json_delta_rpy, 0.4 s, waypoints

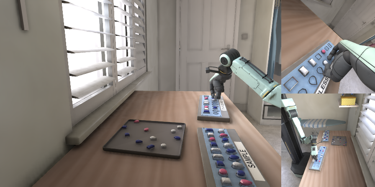R 493 -339 40, 0 -1 -100, 25 -97 1, 6, tips 22 37 129, 24 73 131, 8 53 84, -13 50 74. Base. Camera 534 831 333, 31 -93 -22, -95 -31 -3

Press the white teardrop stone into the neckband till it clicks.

{"arm": {"position": {"x": 1.7, "y": -2.2, "z": -0.4}, "rotation": {"roll": 0.5, "pitch": 0.0, "yaw": 2.2}, "grip": 0.05, "thumb": {"thumb_x": 0.0, "thumb_y": 0.7, "thumb_z": 0.0}, "index": {"index_x": 0.0, "index_y": 0.3, "index_z": 0.0}, "middle": {"middle_x": 0.0, "middle_y": 0.0, "middle_z": 5.3}, "ring": {"ring_x": 0.0, "ring_y": -1.4, "ring_z": 5.9}}, "base": {"forward": 0.1, "left": 0.0, "turn_left": 0.0}}
